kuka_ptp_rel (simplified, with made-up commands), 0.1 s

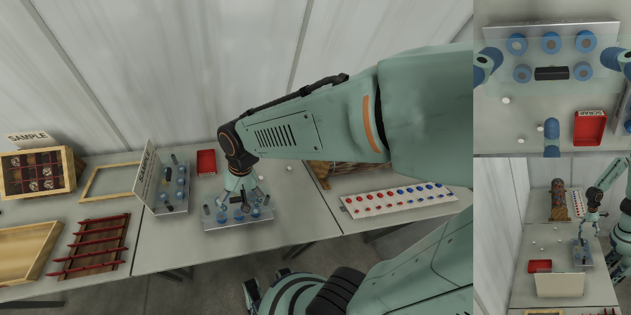R joints -22 -6 129 -4 50 -28, 286 119 1046, -1 0 -100, 61 79 0, 98, tips 0 -57 147, 49 28 147, -49 28 147. Torso joints 272. Base. Camera 48 190 1519, 63 -17 -75, -25 -97 0

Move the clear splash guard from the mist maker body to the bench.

PTP_REL {A1 0.39, A2 0.48, A3 -0.20, A4 0.09, A5 -0.33, A6 1.56}
GRIP(80.2)
SET_thumb({thumb_x 0.0, thumb_y 6.0, thumb_z 0.0})
SET_index({index_x -5.0, index_y -3.0, index_z 0.0})
SET_middle({middle_x 5.0, middle_y -4.0, middle_z 0.0})
